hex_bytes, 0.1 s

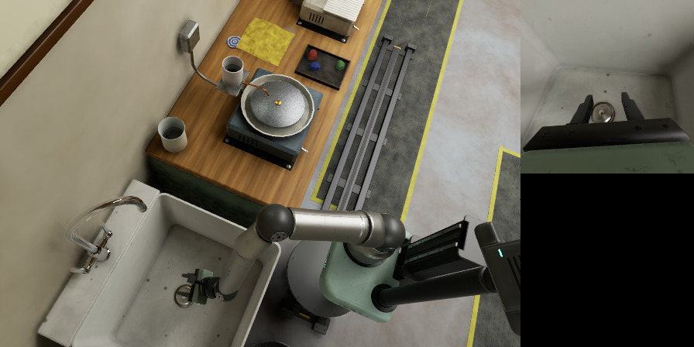R -153 1388 140, -70 70 13, 19 0 98, 52. Base. Camera 2116, 8 92 39, 100 -9 0

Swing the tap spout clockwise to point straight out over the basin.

8CD85B7497E97EC806876800800800
